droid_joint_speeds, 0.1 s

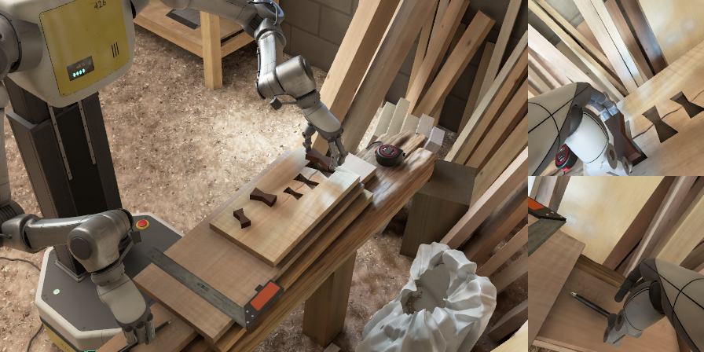R joints 7 20 -13 113 2 -82 33, 570 -324 805, 0 0 -100, 97 -24 0, 11, tips 17 32 122, 18 70 124, 7 47 80, -11 43 71. L joints 19 58 -39 121 26 -68 56, 581 321 863, 0 0 -100, -100 2 0, 71, tips 11 -7 134, 26 -93 136, 7 -94 135, -11 -46 60. Torso joints 753. Base. Camera 1196 -716 1893, -45 58 -68, 79 62 1

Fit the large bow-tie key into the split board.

[0.00, 0.00, 0.00, 0.00, 0.00, 0.00, 0.00, 0.90, 0.000, 0.000, 0.000, 0.000, 0.000, 0.000, 0.000, 0.000, 0.000, 0.000, 0.000, 0.000, 0.00, 0.00, 0.00, 0.00, 0.00, 0.00, 0.00, 0.46, 0.000, 0.000, 0.000, 0.000, 0.000, 0.000, 0.000, 0.000, 0.000, 0.000, 0.000, 0.000, 0.000, 0.000, 0.000, 0.00]
